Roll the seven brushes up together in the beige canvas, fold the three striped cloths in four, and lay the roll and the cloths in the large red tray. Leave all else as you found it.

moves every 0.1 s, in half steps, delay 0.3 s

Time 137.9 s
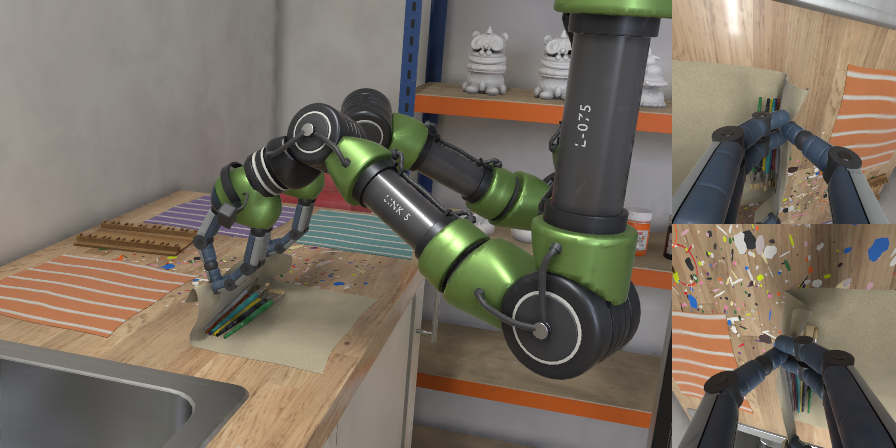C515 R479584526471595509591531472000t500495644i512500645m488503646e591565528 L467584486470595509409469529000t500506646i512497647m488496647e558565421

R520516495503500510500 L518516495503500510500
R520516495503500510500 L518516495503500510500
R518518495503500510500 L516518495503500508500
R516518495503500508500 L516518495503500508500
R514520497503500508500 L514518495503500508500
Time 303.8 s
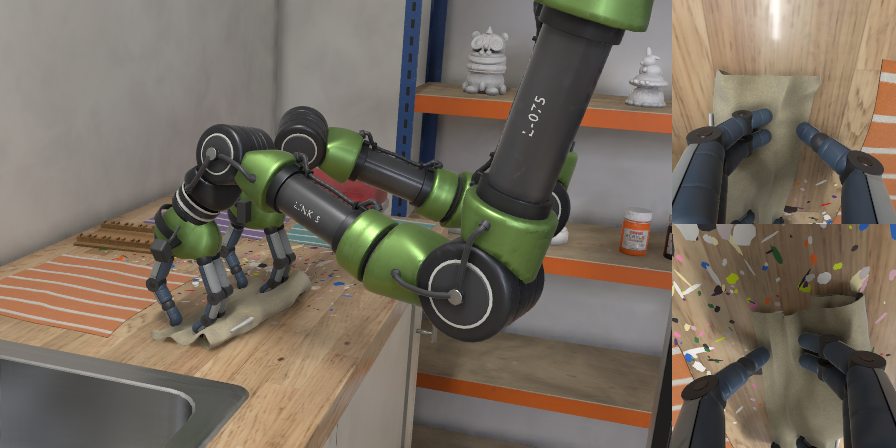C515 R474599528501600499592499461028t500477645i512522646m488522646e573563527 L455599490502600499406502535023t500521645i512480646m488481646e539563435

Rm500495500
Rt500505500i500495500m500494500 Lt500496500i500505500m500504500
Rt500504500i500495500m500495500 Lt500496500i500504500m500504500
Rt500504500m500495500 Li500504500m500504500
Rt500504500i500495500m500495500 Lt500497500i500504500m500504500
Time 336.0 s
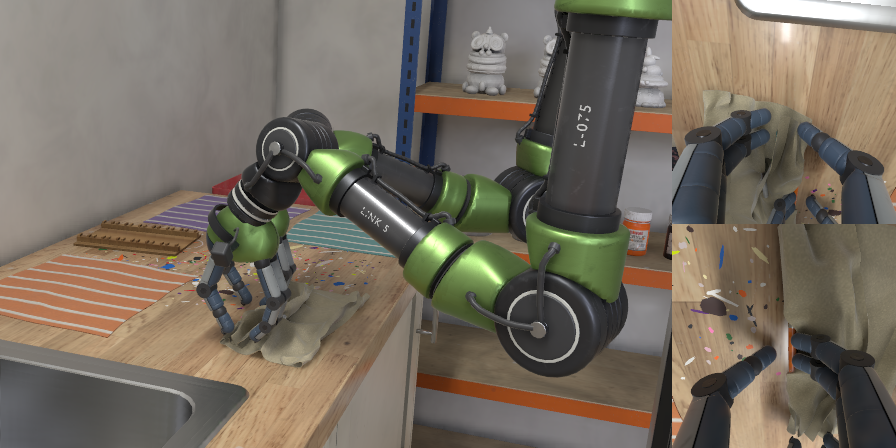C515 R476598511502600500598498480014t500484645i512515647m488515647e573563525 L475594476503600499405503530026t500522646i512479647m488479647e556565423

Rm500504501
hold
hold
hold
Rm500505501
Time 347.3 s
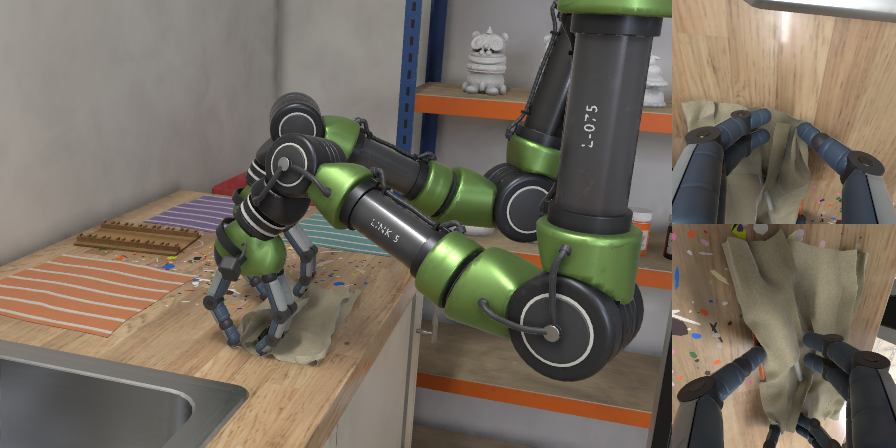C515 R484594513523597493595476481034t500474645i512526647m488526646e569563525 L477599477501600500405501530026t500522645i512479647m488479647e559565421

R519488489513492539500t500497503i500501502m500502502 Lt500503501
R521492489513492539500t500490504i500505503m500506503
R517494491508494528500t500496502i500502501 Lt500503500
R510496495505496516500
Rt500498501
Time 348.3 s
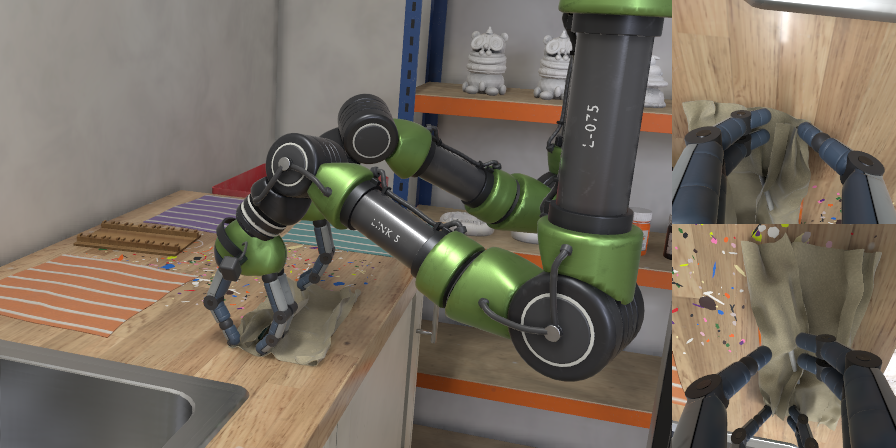C515 R487589510489599504599512488024t500479646i512520646m488520646e589565528 L477599477501600500405501530026t500522645i512479647m488479647e559565421

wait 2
R506508500502496506500t500501500
R510516501505492512500t500505498i500497499m500497499 Lt500501500
R510524501505490516500t500502500i500498500m500498500
R508528501505490516500t500505498i500496499m500497499
R504528500t500509497i500493498m500493498
R502526500t500499501i500501501m500500501
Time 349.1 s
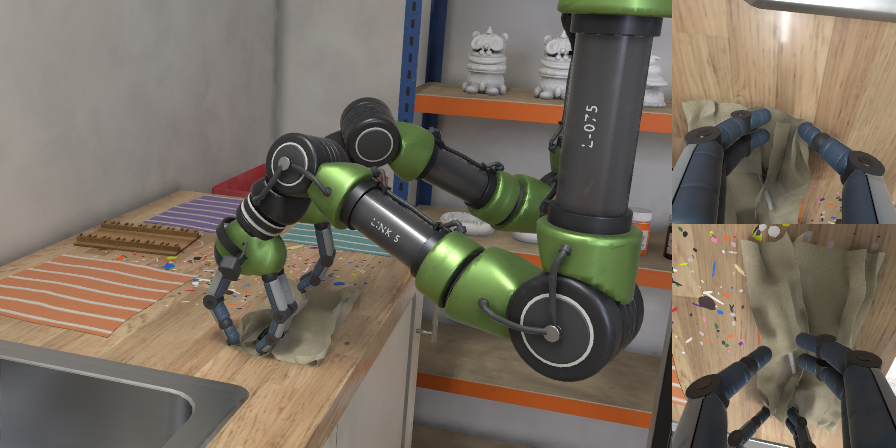C515 R488590510487599505598513489023t500479646i512520646m488520646e592565529 L477599477501600500405501530027t500523646i512479647m488479647e559565421

R500520500t500496502i500502501
R502514500 Lt500500501
R502508500 Lt500500501
Rt500498500
Rt500498500 Lt500500499
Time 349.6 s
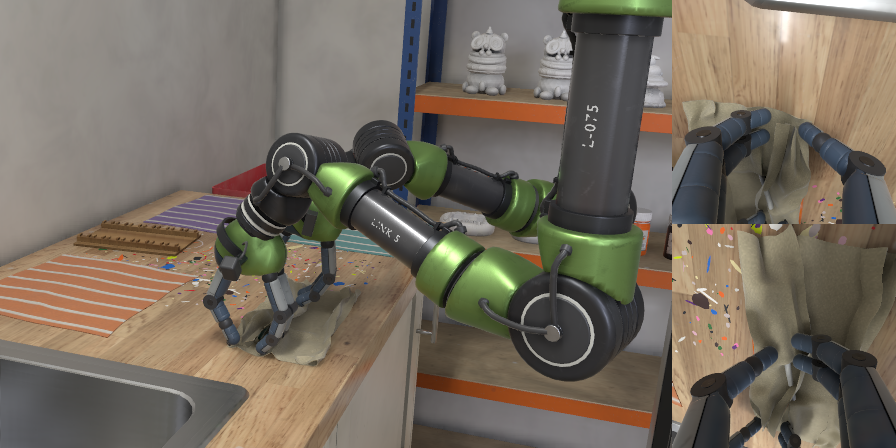C515 R488596511479598506598521494016t500484645i512517646m488517646e597565531 L477599477501600500405501530027t500523645i512479647m488479647e559565421

R502502500
hold
hold
Lt500500501
Rt500499501
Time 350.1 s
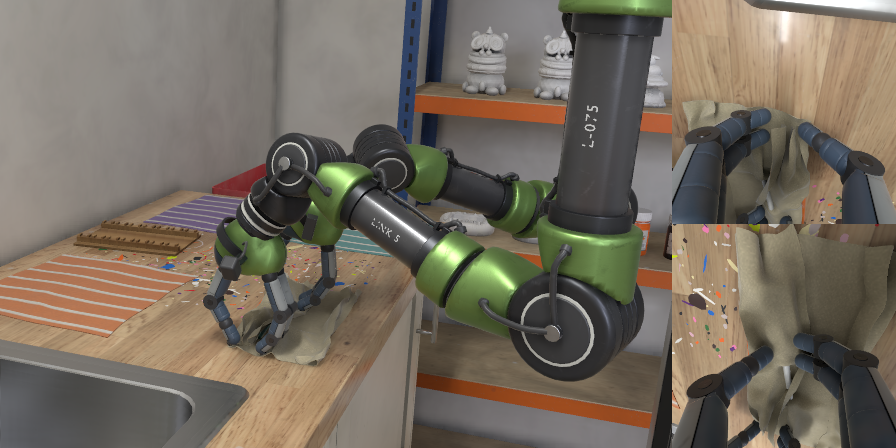C515 R488597511479598506598521494020t500481645i512518646m488518647e598565531 L477599477501600500405501530026t500523645i512479647m488479647e559565421

Lt500499501
hold
hold
hold
hold
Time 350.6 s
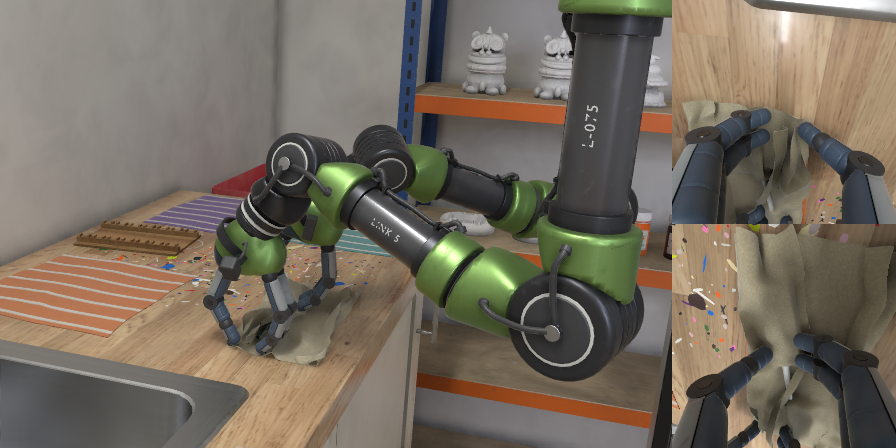C515 R488597511479598506598521494020t500480646i512518646m488518647e598565531 L477599477501600500405501530026t500522646i512479647m488479647e559565421

hold
hold
Rt500502500i500499500m500498500
Rt500506500i500496501m500495500
hold
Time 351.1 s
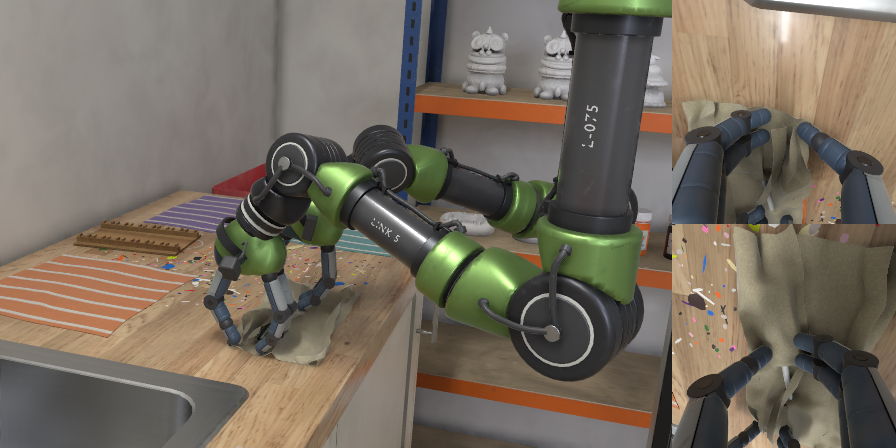C515 R488597511479598506598521494021t500480646i512518646m488518647e598565531 L477598477501600500405501530026t500522646i512479647m488479647e559565421

Rt500506500i500495500m500494500
Rt500506500i500494500m500494500 Lt500501500
Rt500507499i500494499m500494499 Lt500501499
Rt500507499i500494499m500494499
Rt500507499i500494499m500494499
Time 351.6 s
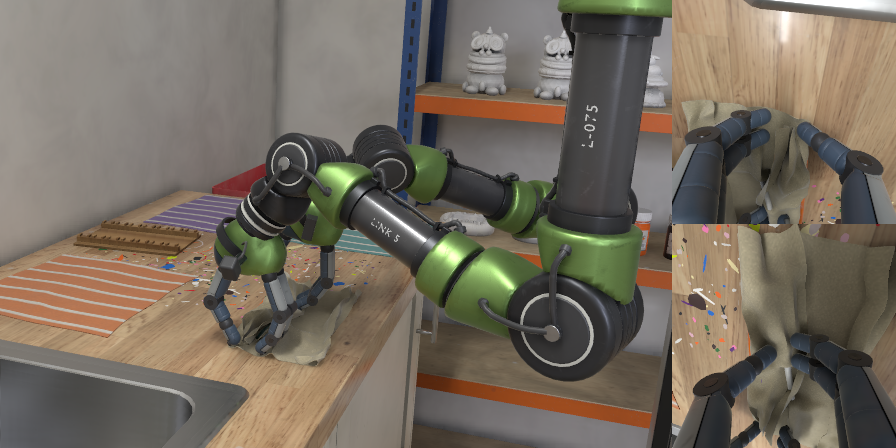C515 R488597511479598506598521494012t500485646i512514647m488513647e598565531 L477599477501600500405501530026t500522646i512479647m488479647e559565421

Rt500502499
Ri500494500m500493500
Ri500493499m500493499 Lt500500501
Ri500493499m500492499
Rt500504498i500496498m500496498
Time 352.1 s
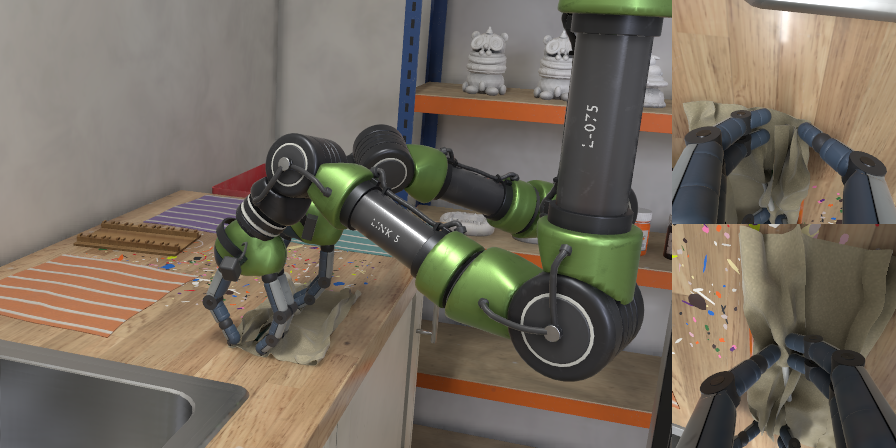C515 R488597511479598506598521494005t500488647i512510647m488510648e598565531 L477599477501600500405501530026t500522645i512479647m488479647e559565421

Rt500508497i500494497m500493497
Rt500510496i500494497m500493496
hold
hold
hold
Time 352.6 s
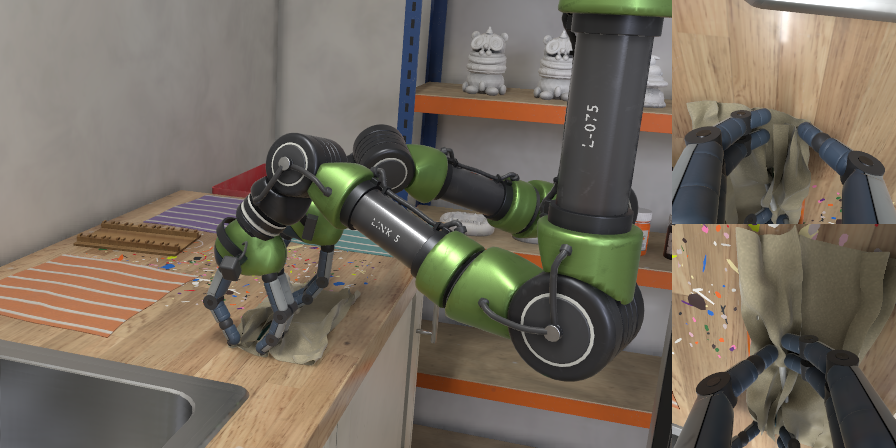C515 R488597511479598506598521494004t500486647i512506647m488507648e598565531 L477599477501600500405501530026t500522645i512479647m488479647e559565421

hold
hold
hold
hold
hold
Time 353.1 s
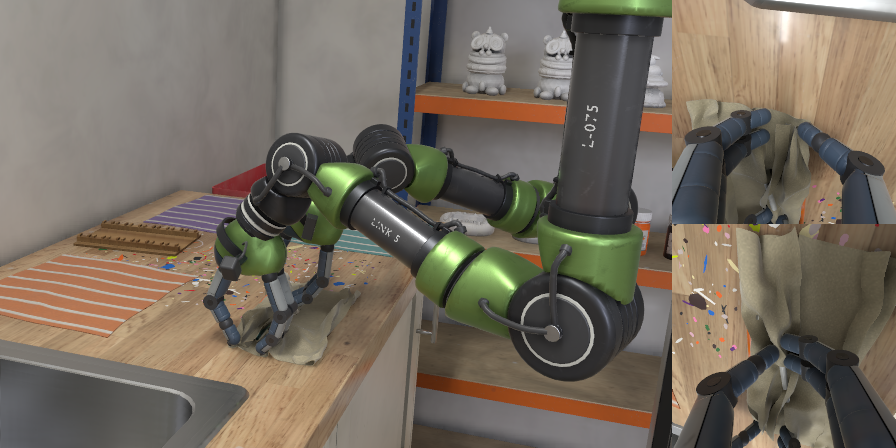C515 R488597511479598506598521494002t500487646i512505647m488506647e598565531 L477599477501600500405501530026t500522645i512479647m488479647e559565421

hold
hold
hold
hold
hold
hold
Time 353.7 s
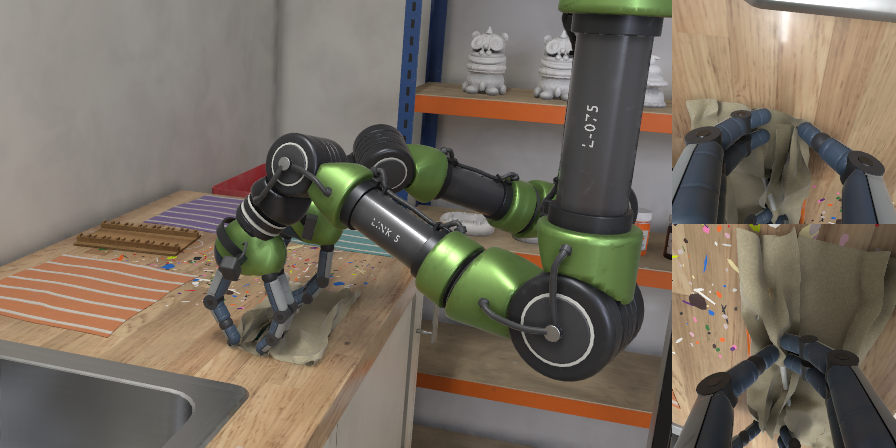C515 R488597511479598506598521494002t500487646i512505647m488506647e598565531 L477599477501600500405501530026t500522646i512479647m488479647e559565421

hold
hold
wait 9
Lt500499500
hold
hold
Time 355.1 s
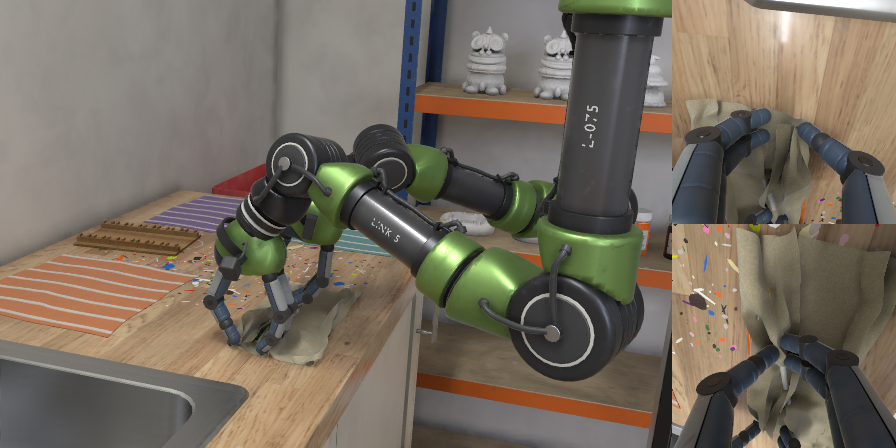C515 R488597511479598506598521494002t500487646i512505647m488506647e598565531 L477599477501600500405501530026t500522646i512479647m488479647e559565421

hold
hold
hold
Lt500501500
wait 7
Lt500501501
hold
hold
hold
hold
hold
hold
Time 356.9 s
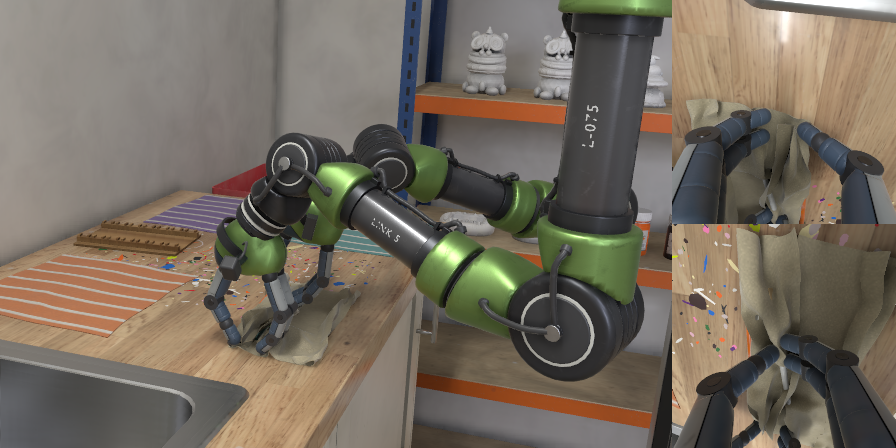C515 R488597511479598506598521494002t500487646i512505647m488506647e598565531 L477599477501600500405501530026t500522646i512479647m488479647e559565421

Lt500501500
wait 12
R500498500
R500494500
R498488500
R498484500
R496482498t500508497i500496498m500492497
R496480498t500507497i500496498
R496480498i500495498m500493497
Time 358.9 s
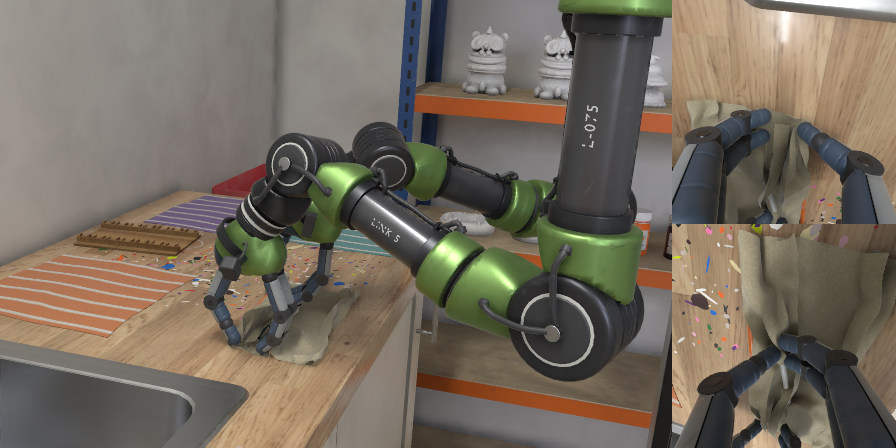C515 R488596511479598506598521494000t500490645i512503646m488506647e597565531 L477599477501600500405501530026t500522645i512479647m488479647e559565421

R498480500t500508497 Lt500502500
R498482500t500509497i500494498m500492497
R500484500
Ri500494497
Rt500509496
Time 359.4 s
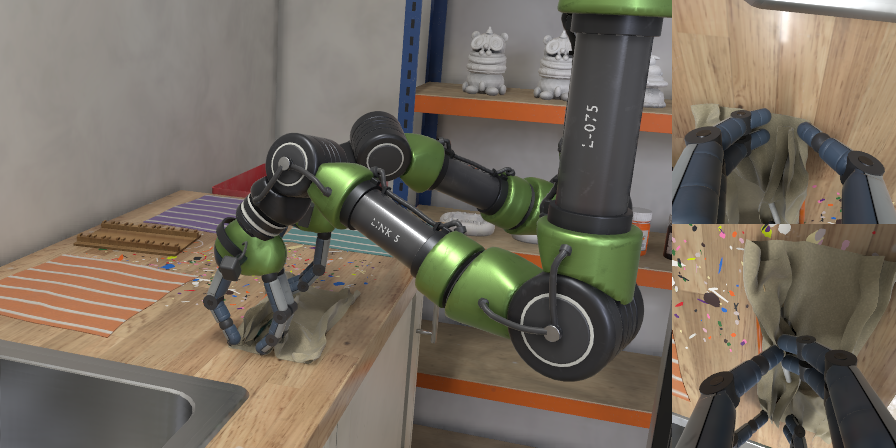C515 R487592511479598506598521494000t500491645i512503646m488504646e595565530 L477599477501600500405501530026t500522645i512479647m488479647e559565421

hold
hold
R498496500t500513494i500491496m500488495 L502498500503500508500t500500501
R496492502498502496500t500514493i500490495m500488494 L504496498505500516500
R494490504498504494500 L506496498508500524500
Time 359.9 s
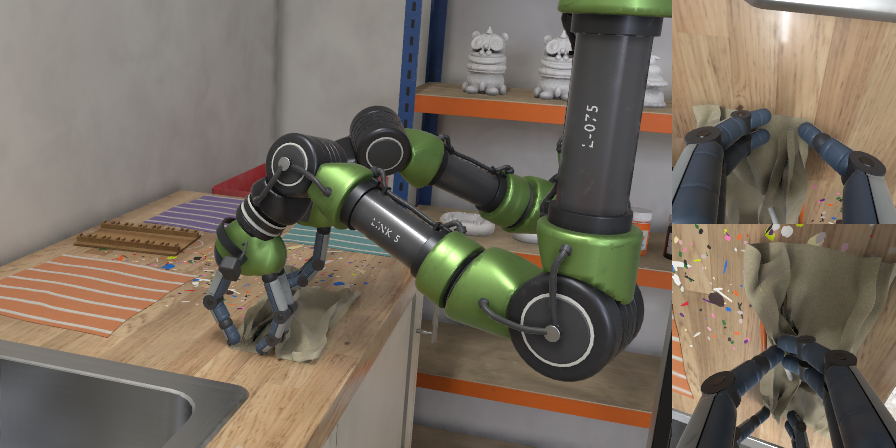C515 R487590511479598506598521494000t500491645i512503646m488504647e595565530 L477599477501600500405501530027t500523645i512479647m488479647e559565421

R494488504498504494500m500488494 L506494498510500529500
R494490506498504494500 L506494498510500531500
R496490506498504494500 L506494498508500530500t500499499
R496492506498504494500 L506496500508500524500
L506496500505500520500
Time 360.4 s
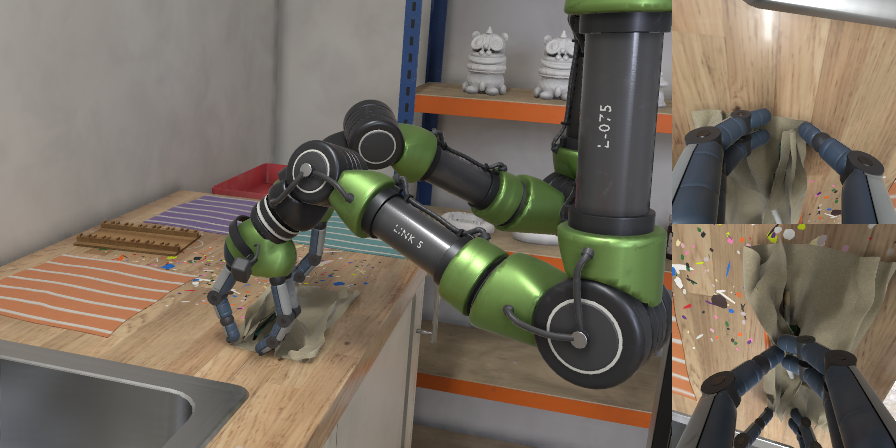C515 R486589511482598506598519493000t500492645i512502646m488504647e592565529 L477598477490599503405490530027t500523646i512479647m488479647e564564416

R498496502 L504498500
L504498500503500508500
hold
hold
hold
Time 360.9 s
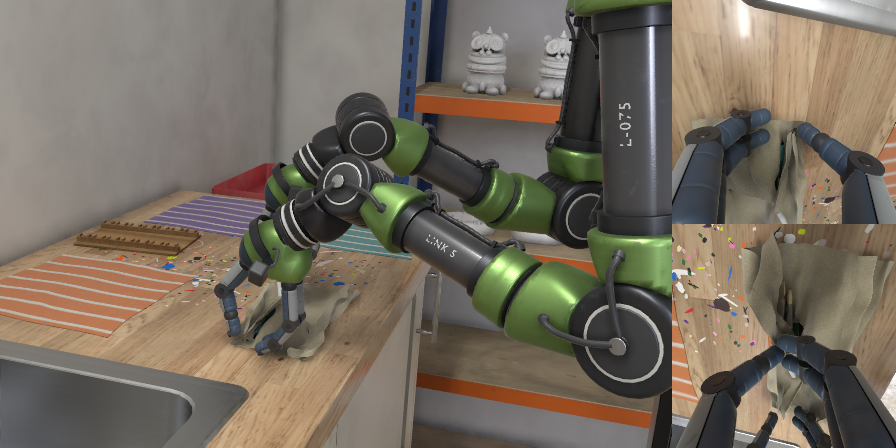C515 R485588512485599505598515490000t500492645i512502646m488504647e589565528 L477597476474596508408473529026t500522645i512479647m488479647e570563409

R500496504498502496500
R499494510498502494500
R495490516497504492500
R493490520497504492500
R491488521495506490500
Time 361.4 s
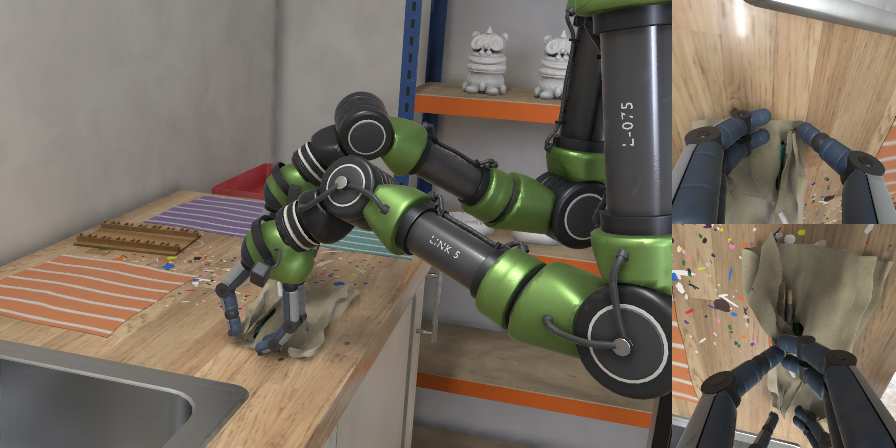C515 R485588513486599504598514490000t500492645i512502646m488504647e589565528 L477597476473596509408471529026t500522645i512479647m488479647e571563409

R493490520495506490500
R495490518497504492500
R497492516498502494500
R499494510500502496500
hold
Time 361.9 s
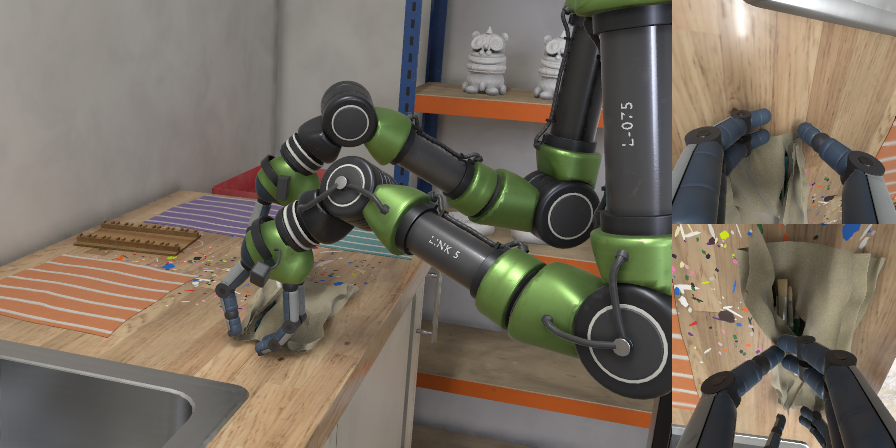C515 R483586516493600502599507486000t500492645i512502646m488504647e583565527 L477597476473596509408472528026t500522645i512479647m488479647e571563409

hold
hold
R502498500
hold
hold
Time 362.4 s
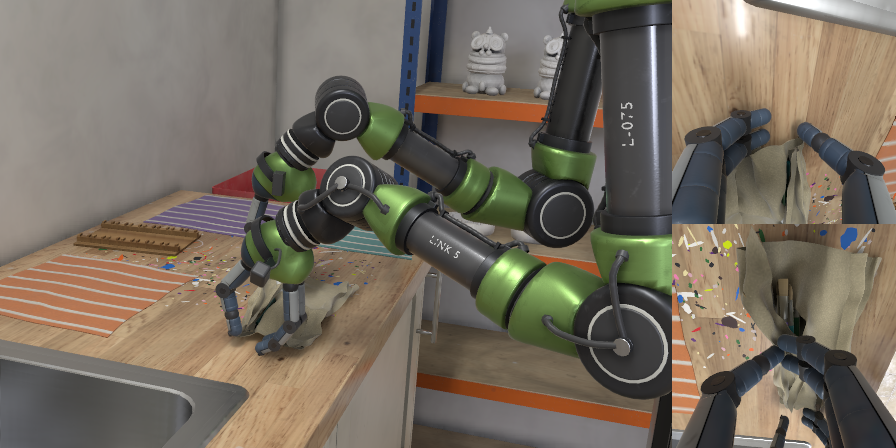C515 R482585518495600502599505485000t500492645i512502646m488504647e581565527 L477597476473596509408472529026t500522645i512479647m488479647e571563409

hold
hold
hold
hold
hold
hold
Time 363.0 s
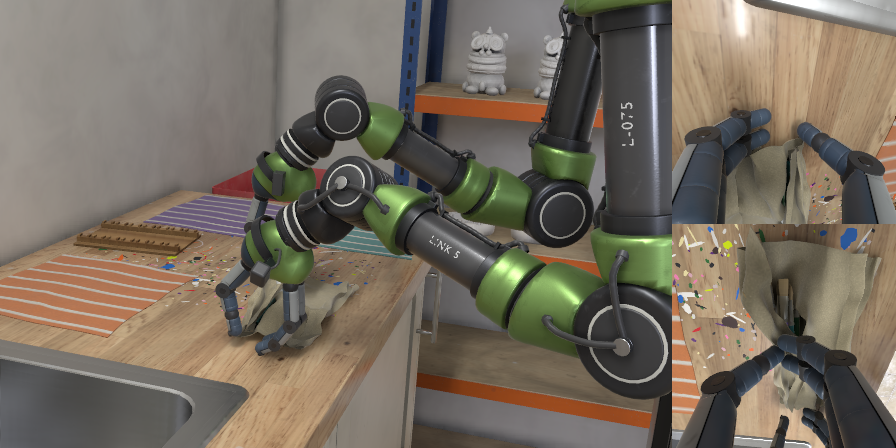C515 R482585518495600502599505485000t500492645i512502646m488504647e581565527 L477597476473596509408472529026t500522645i512479647m488479647e571563409

hold
hold
hold
hold
hold
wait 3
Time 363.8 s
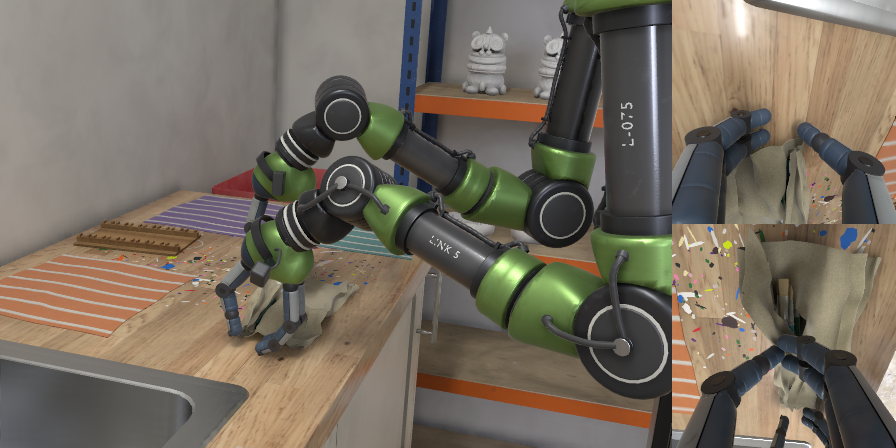C515 R482585518495600502599505485000t500492645i512502646m488504647e581565527 L477597476473596509408472529026t500522645i512479647m488479647e571563409

hold
hold
hold
hold
hold
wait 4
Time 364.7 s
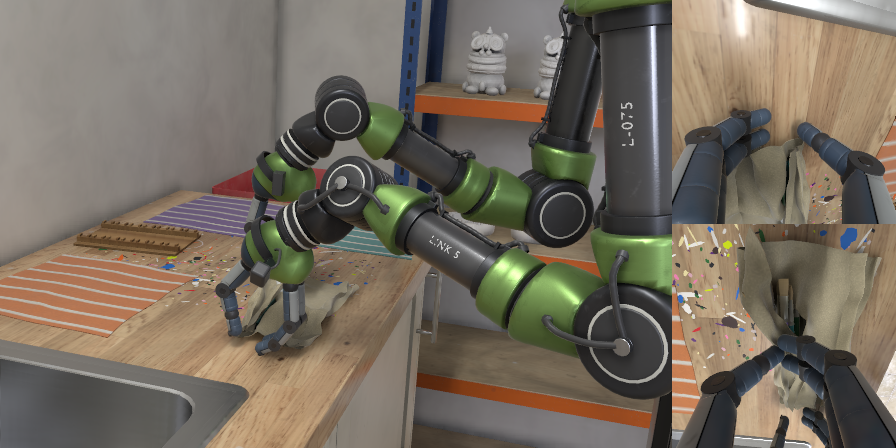C515 R482585518495600502599505485000t500492645i512502646m488504647e581565527 L477597476473596509408472529026t500522645i512479647m488479647e571563409

hold
hold
hold
hold
hold
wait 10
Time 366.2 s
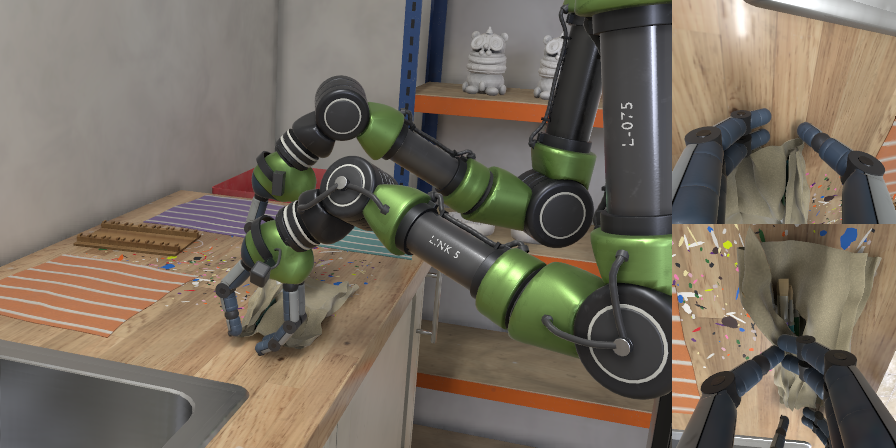C515 R482585518495600502599505485000t500492645i512502646m488504647e581565527 L477597476473596509408472529026t500522645i512479647m488479647e571563409

hold
hold
hold
hold
hold
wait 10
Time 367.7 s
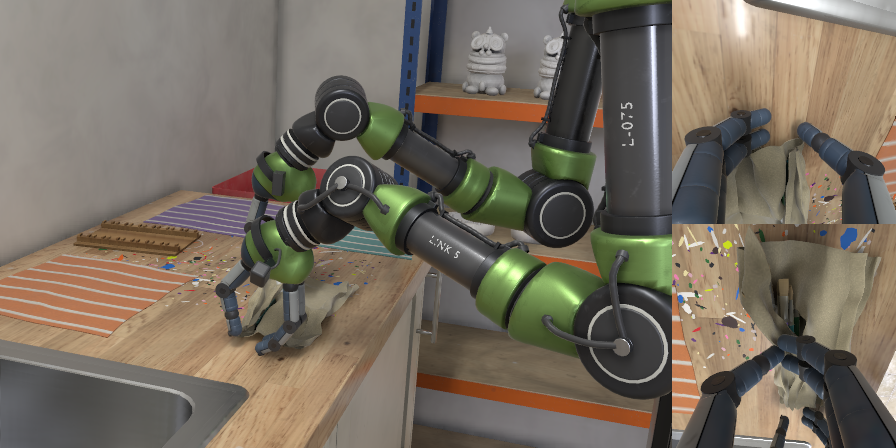C515 R482585518495600502599505485000t500492645i512502646m488504647e581565527 L477597476473596509408472529026t500522645i512479647m488479647e571563409

hold
hold
hold
hold
hold
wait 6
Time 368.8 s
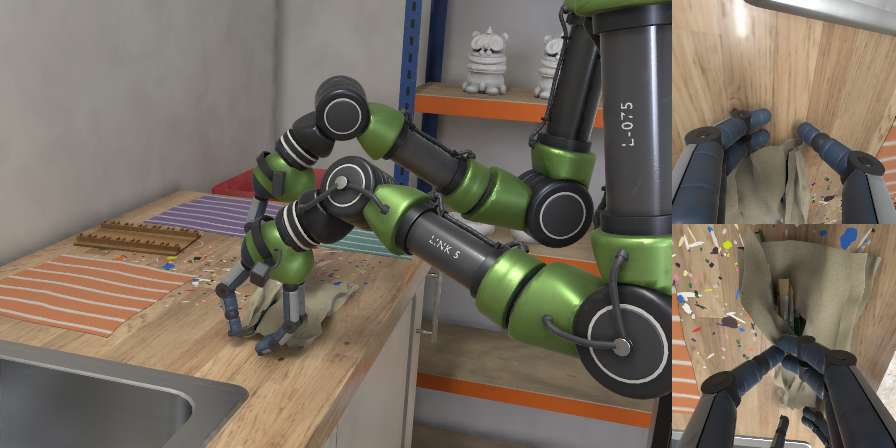C515 R482585518495600502599505485000t500492645i512502646m488504647e581565527 L477597476473596509408472529026t500522645i512479647m488479647e571563409

hold
hold
hold
hold
hold
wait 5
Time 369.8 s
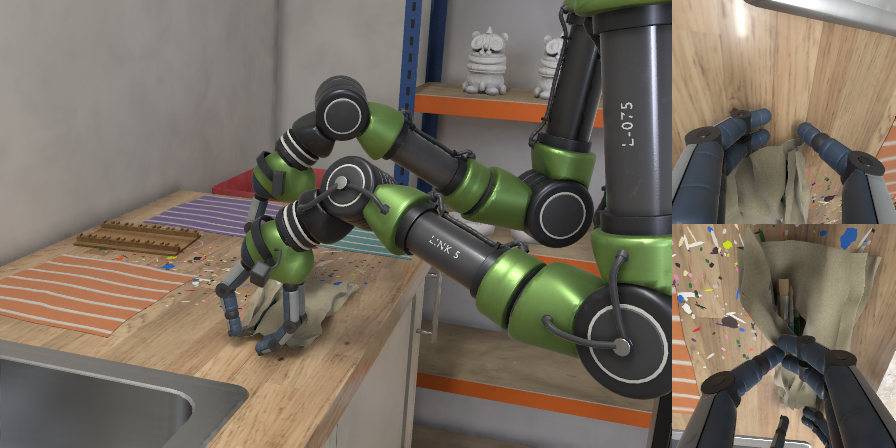C515 R482585518495600502599505485000t500492645i512502646m488504647e581565527 L477597476473596509408472529026t500522645i512479647m488479647e571563409

hold
hold
hold
hold
hold
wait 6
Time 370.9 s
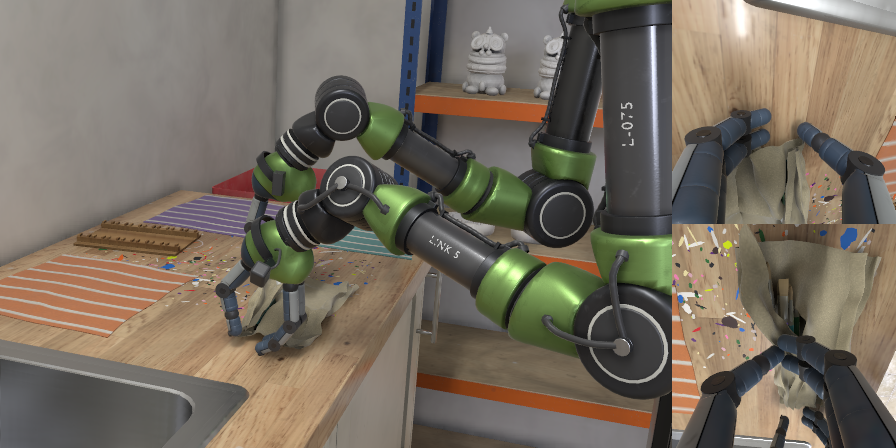C515 R482585518495600502599505485000t500492645i512502646m488504647e581565527 L477597476473596509408472529026t500522645i512479647m488479647e571563409

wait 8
L502488500500500496500t500502500i500499500m500499500
L502476500498500494500
L506462502495500488500
L512456505495500482500i500499500
L529462514493500478500
